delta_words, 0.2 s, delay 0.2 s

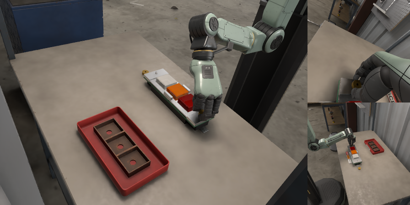R 214 530 588, 0 100 0, 13 0 -99, 19, tips 19 36 148, 30 74 150, 8 74 149, -13 49 77. Base. Camera 597, 7 65 75, 99 -10 0

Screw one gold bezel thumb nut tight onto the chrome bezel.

R near 1 cw 20 close 17t503527491i498487495m499488495r500500495 B500500500
